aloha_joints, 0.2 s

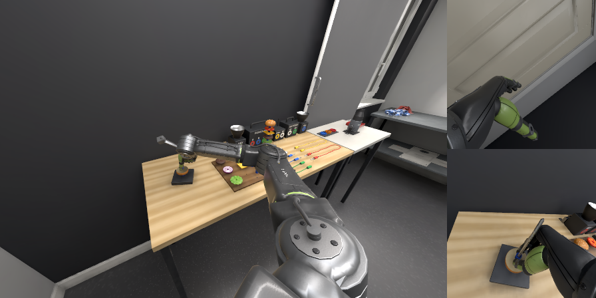R joints 71 58 -69 92 41 -76 97, 604 -388 76, 29 17 -94, 57 -82 2, 5, tips 15 28 125, 16 52 126, 7 43 70, -10 41 62, -21 40 56. L joints 60 30 -9 141 -5 -102 109, 454 289 475, 96 -25 12, -23 -96 -16, 96, tips 15 12 123, 21 -106 124, 4 -106 125, -13 -107 122, -28 -104 102. Torso joints 379. Base. Head -50 31. Camera 80 -70 521, 55 -66 -52, -77 -64 0
[1.045, 0.530, -0.164, 2.455, -0.080, -1.789, 1.898, 1.00, 0.015, 0.012, 0.123, 0.021, -0.106, 0.124, 0.004, -0.106, 0.125, -0.013, -0.107, 0.122, -0.028, -0.104, 0.102, 1.232, 1.013, -1.198, 1.602, 0.724, -1.331, 1.686, 0.05, 0.015, 0.028, 0.125, 0.016, 0.052, 0.126, 0.007, 0.043, 0.070, -0.010, 0.041, 0.062, -0.021, 0.040, 0.056, 0.379, 0.000, 0.000, 0.000, -0.877, 0.543]

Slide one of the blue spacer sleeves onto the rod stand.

[1.045, 0.530, -0.164, 2.456, -0.080, -1.789, 1.898, 1.00, 0.015, 0.012, 0.123, 0.021, -0.106, 0.124, 0.004, -0.106, 0.125, -0.013, -0.107, 0.122, -0.028, -0.104, 0.102, 1.223, 1.014, -1.199, 1.601, 0.719, -1.323, 1.691, 0.00, 0.015, 0.034, 0.124, 0.017, 0.051, 0.125, 0.007, 0.043, 0.070, -0.010, 0.041, 0.062, -0.021, 0.040, 0.057, 0.379, 0.000, 0.000, 0.000, -0.875, 0.544]
